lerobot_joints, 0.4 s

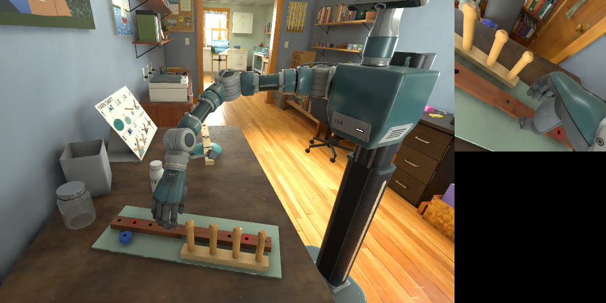R joints 86 33 -107 76 107 -34 -24, 634 -47 850, 0 1 -100, 54 84 1, 44, tips 15 17 124, 21 76 125, 4 77 125, -12 76 121, -27 79 110. Torso joints 685. Base. Camera 712 452 1318, -37 -81 -46, -91 40 3
{"j1.pos": 85.5, "j2.pos": 33.1, "j3.pos": -107.4, "j4.pos": 76.0, "j5.pos": 106.7, "j6.pos": -34.3, "j7.pos": -24.2, "grip.pos": 46, "thumb_x.pos": 15.2, "thumb_y.pos": 17.4, "thumb_z.pos": 124.2, "index_x.pos": 20.5, "index_y.pos": 76.5, "index_z.pos": 124.9, "middle_x.pos": 4.2, "middle_y.pos": 76.6, "middle_z.pos": 124.9, "ring_x.pos": -12.2, "ring_y.pos": 76.4, "ring_z.pos": 121.5, "little_x.pos": -27.2, "little_y.pos": 78.9, "little_z.pos": 109.6, "t1.pos": 684.9, "forward.pos": 0.0, "left.pos": 0.0, "turn_left.pos": 0.0}

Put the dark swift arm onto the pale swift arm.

{"j1.pos": 84.9, "j2.pos": 32.4, "j3.pos": -106.8, "j4.pos": 75.0, "j5.pos": 107.0, "j6.pos": -34.5, "j7.pos": -25.1, "grip.pos": 46, "thumb_x.pos": 15.1, "thumb_y.pos": 17.6, "thumb_z.pos": 124.2, "index_x.pos": 20.5, "index_y.pos": 76.9, "index_z.pos": 124.8, "middle_x.pos": 4.3, "middle_y.pos": 76.5, "middle_z.pos": 124.9, "ring_x.pos": -12.2, "ring_y.pos": 76.3, "ring_z.pos": 121.5, "little_x.pos": -27.1, "little_y.pos": 78.9, "little_z.pos": 109.6, "t1.pos": 684.8, "forward.pos": 0.0, "left.pos": 0.0, "turn_left.pos": 0.0}
